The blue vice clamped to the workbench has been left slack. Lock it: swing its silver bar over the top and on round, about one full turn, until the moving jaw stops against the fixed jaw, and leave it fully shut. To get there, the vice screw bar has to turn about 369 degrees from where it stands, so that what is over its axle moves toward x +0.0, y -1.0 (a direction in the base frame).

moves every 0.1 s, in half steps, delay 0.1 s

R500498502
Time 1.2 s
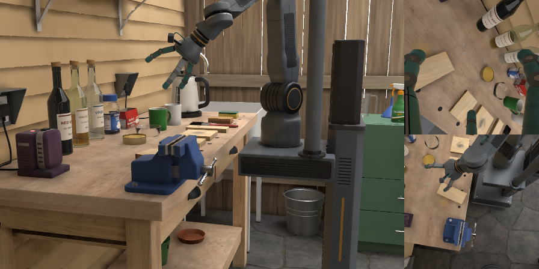C512 R470531618433573515492474596142t500418647i571541647m429541647e567455656

Rt500498499i502501499m498501499
Rt500490495i509505495m491505495
Rt500481488i518510489m482510489
Rt500476483i521512484m479512484
Rt500481485i517510486m483510486
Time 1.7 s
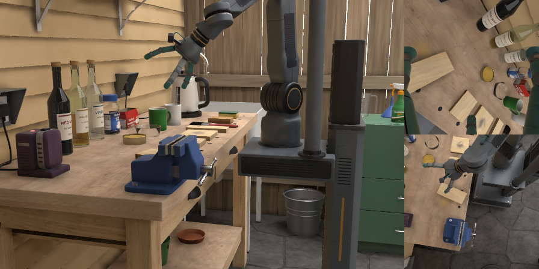C512 R470531618433573515492474596142t500404639i583547640m417547640e567455656

Rt500491491
hold
hold
R500500500
R505504493504496500500
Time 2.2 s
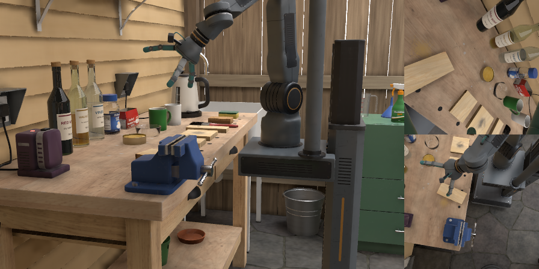C512 R470531618433573515492474596142t500392627i595555629m405555629e567455656

R512510483508492497500
R522520467514486496500
R531528454519480494500
R540534441525474493500
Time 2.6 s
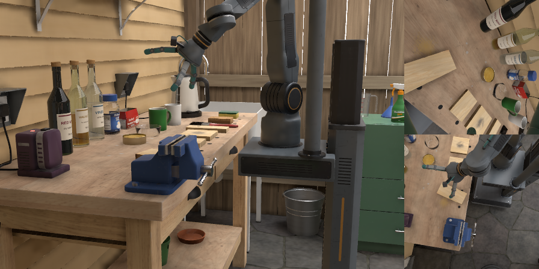C512 R473534612434573515485467593142t500392627i596555629m404555629e565455654

R547538434527470493500
R552540430530468495500
R555542431530466495500
R555542431532466496500
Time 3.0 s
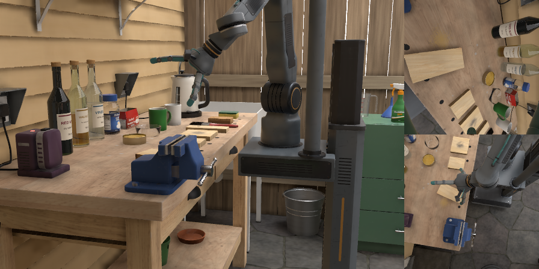C512 R482541600433573516467452581142t500392627i596555629m404555629e563456647

R555540431530464497500
R555542431530464497500
R557542431530464495500
R556544429530464495500
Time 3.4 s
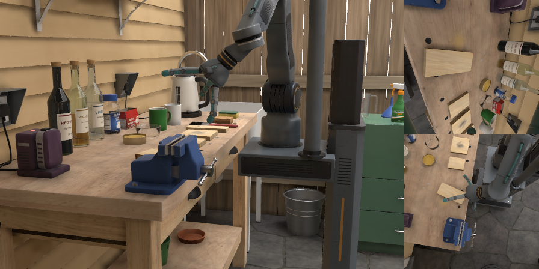C512 R491548590431571515452440565142t500392627i596555629m404555629e561458640

R558546425530464495500
R560552423530466497500
R561556421532466496500
R565560418532466496500
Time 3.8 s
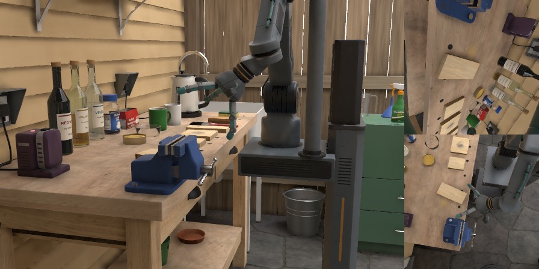C512 R502558574430570514439431538142t500392627i596555629m404555629e562463623

R565564416532468496500
R565568416532468496500
R565572416534468496500
R561576421534468496500
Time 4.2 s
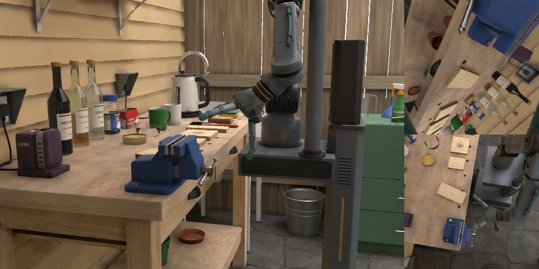C512 R514570559428568514433427510142t500392627i596555629m404555629e565471606

R556578423534466498500
R546578430532466498500
R537576435530466497500
R527574441530466497500
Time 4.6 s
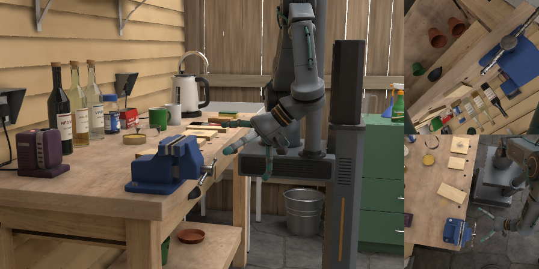C512 R523583546426566514433428481142t500392627i596555629m404555629e570483591

R520572445528464497500
R512568450528462495500
R507564455526462495500
R502556462524466495500
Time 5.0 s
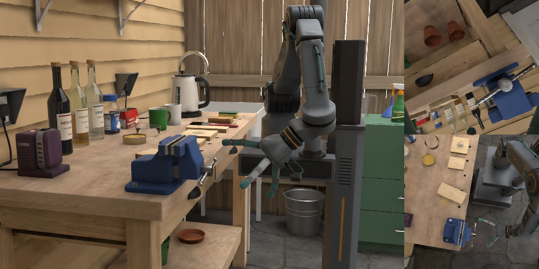C512 R525594537425566510437434458142t500392627i596555629m404555629e572492583

R500548468520470496500
R500536478516478496500
R498524486510484499500
R497512494506490499500
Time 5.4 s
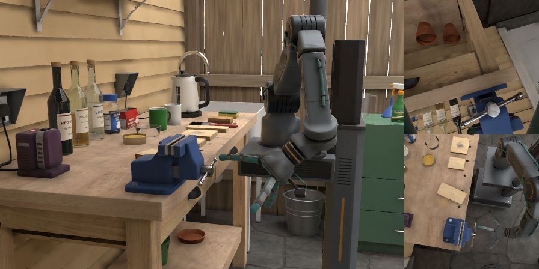C512 R526603531425566505445442440142t500392627i596555629m404555629e572500577

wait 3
R500498502
hold
hold
R498496504
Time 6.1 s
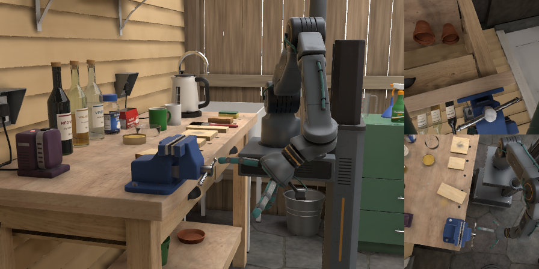C512 R526604531425566504446443438142t500392627i596555629m404555629e572500577

hold
hold
hold
R494488503500502498500
R486478504
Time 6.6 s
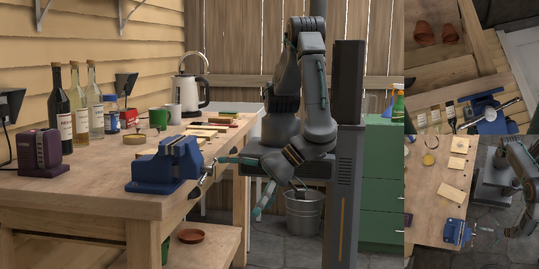C512 R525604531425566504446443438142t500392627i596555629m404555629e572500577

R473474507
R461478512
R462494518500500498500
R472514521502502498500
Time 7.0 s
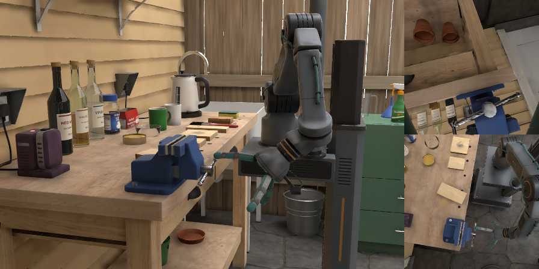C512 R521600532426567505445444438142t500392627i596555629m404555629e568497580

R486530522502502496500
R496540519
R501550510500500496500
R500558500499500494500
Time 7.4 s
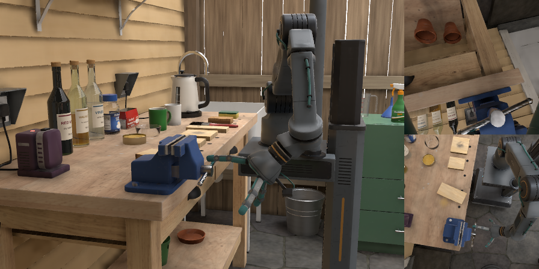C512 R518604535427568506444445438142t500392627i596555629m403557627e567498579

R496564482497498492500m502496503
R492564467495496493500m503496504
R486556447493494495500m504496505
R482542434494494497500m506497505
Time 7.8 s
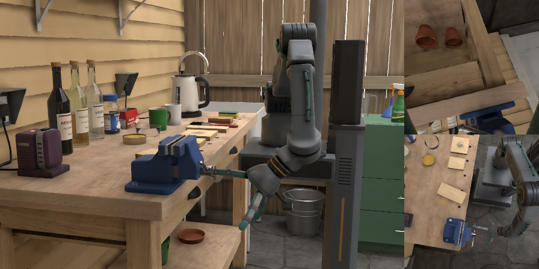C512 R518616532429570505443446438142t500392627i596555629m401556626e565508573

R477520424494492497500
R477500418494490499500m508499506
R475476422494490501500m506500504
R478458428494490503500
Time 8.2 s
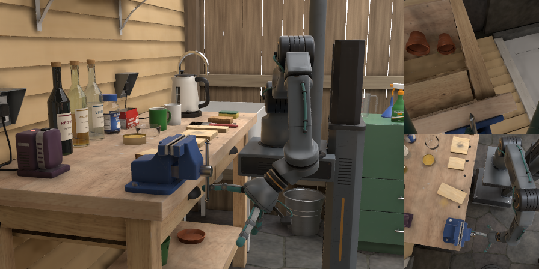C512 R515619521429570501444444439142t500392627i596555629m403551629e564514570

R480438444496492504500
R483426460499492506500m503505500
R488418481501494508500m500508498
R492414501503496508500m497511495
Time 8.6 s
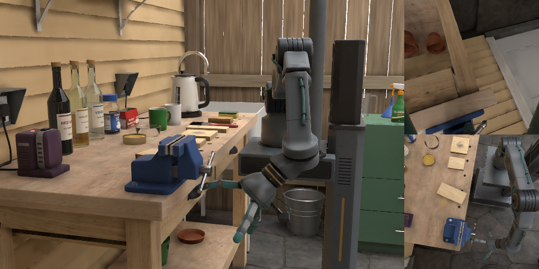C512 R511610510427568496447440440142t500392627i596555629m410545636e563512571

R499418524505500506500m494513491
R505426544505502506500m492514488
R511442563506504503500m488512486
R515460575506506503500m485510484
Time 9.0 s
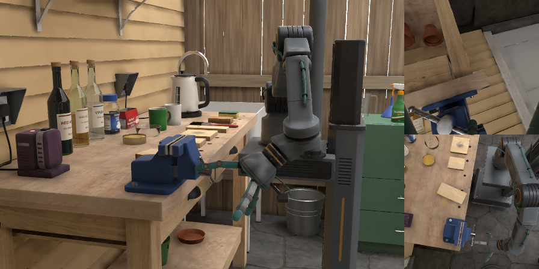C512 R511597514425566497449440438142t500392627i596555629m416555636e564502576

R517484583506508501500m485507485
R518504585506510499500m487504487
R519524576506508497500m490501491
R515536563504508496500m494498495
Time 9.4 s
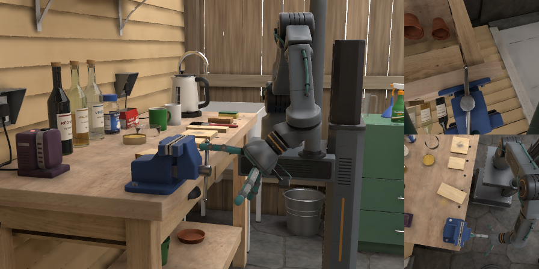C512 R514595527425566502448442437142t500392627i596555629m403565622e566496580

R513542547502506496500m496496498
R508544533500506496500m497495499
R506540521500504496500m498494500
R503534512m500493500
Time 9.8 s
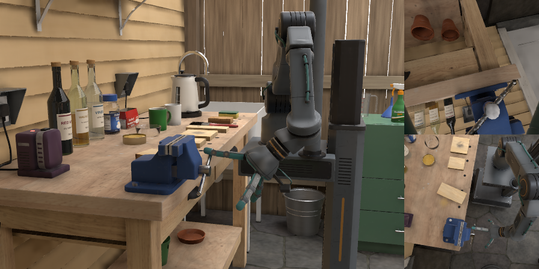C512 R517602535426567506445445438142t500391627i596555629m401563622e566497579

R501528506498502496500m501493500
R500524504498500496500m499493499
R500518502m498495497
R500516502m498496495
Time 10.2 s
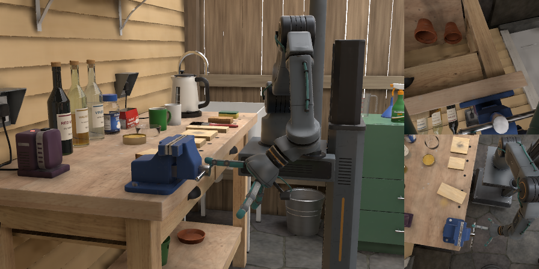C512 R517606536427568506444445438142t500392627i596555629m400558624e566499578

R498512502498502496500m498496496
Rm499496497
Rm500496498
Rm500496498
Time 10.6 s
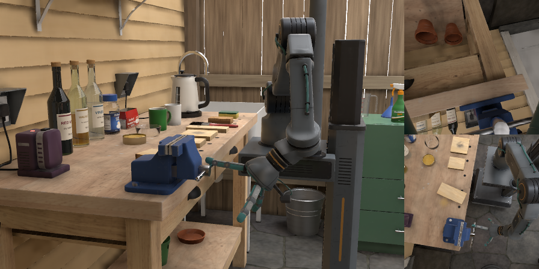C512 R517608536427569507444446437142t500391627i596555629m395560618e566501577

Rm501497499
Rm501497499
R498492500m501497499
R498476498m501498499
R505460493m502498499
R519450492m501500497
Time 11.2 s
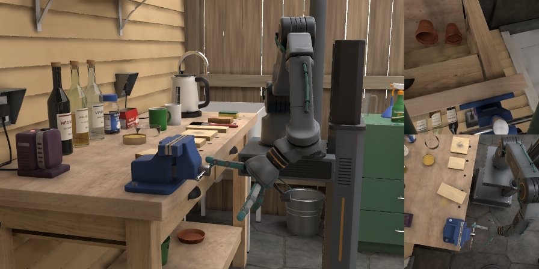C512 R517606535428569506443446438142t500391627i596555629m396557621e566499578

R534436484m506499504
R542420477m507499506
R539404471
R529392471
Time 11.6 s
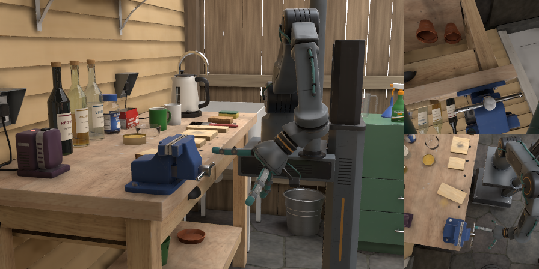C512 R524593531428569506443446438142t500391627i596555629m406554631e570492583

R519398474m499501498
R508416481
R503444490
R500470496m497502496
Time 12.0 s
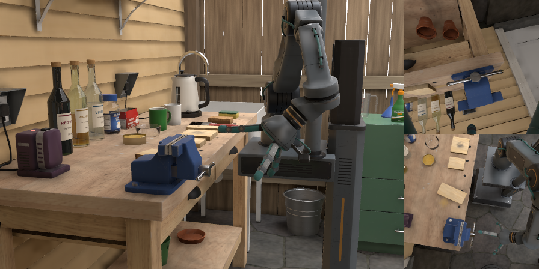C512 R526578527428570506443446438142t500392627i596555629m408553633e571487587

hold
hold
hold
hold
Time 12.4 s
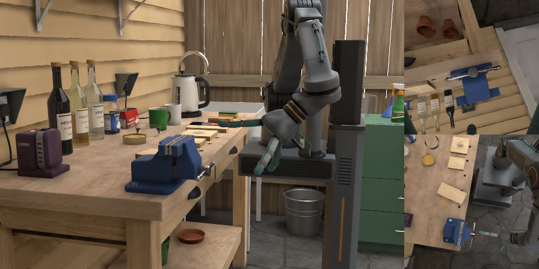C512 R526576527428569506443446438142t500392627i596555629m408553633e571487588

hold
hold
hold
R498498502
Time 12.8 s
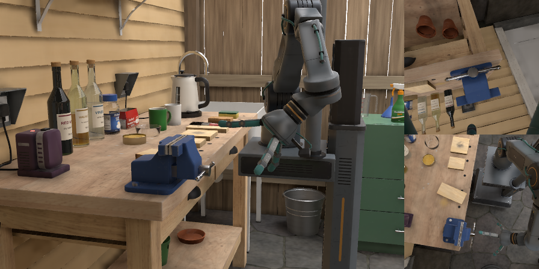C512 R526577527428569506443446438142t500392627i596555629m408553633e571487588

hold
hold
hold
hold
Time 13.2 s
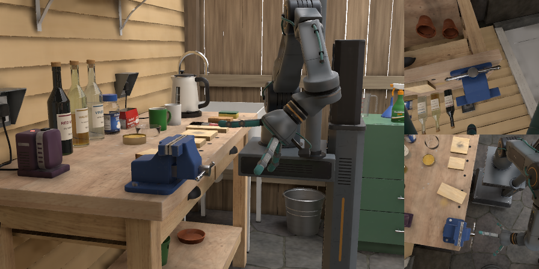C512 R526577527428569506443446438142t500392627i596555629m408553633e571487588

hold
hold
hold
hold
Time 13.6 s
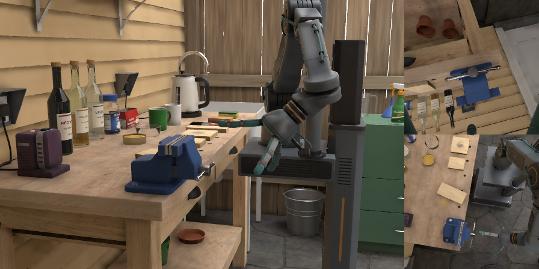C512 R526577527428569506443446438142t500392627i596555629m408553633e571487588

hold
hold
hold
hold
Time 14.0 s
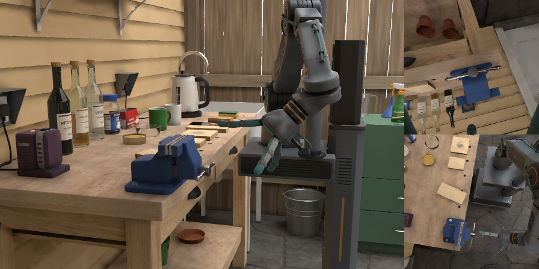C512 R526577527428569506443446438142t500392627i596555629m408553633e571487588

hold
hold
hold
hold
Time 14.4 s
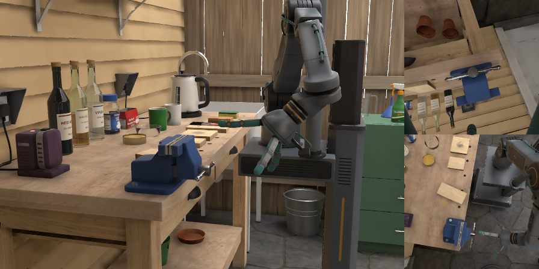C512 R526577527428569506443446438142t500392627i596555629m408553633e571487588

done
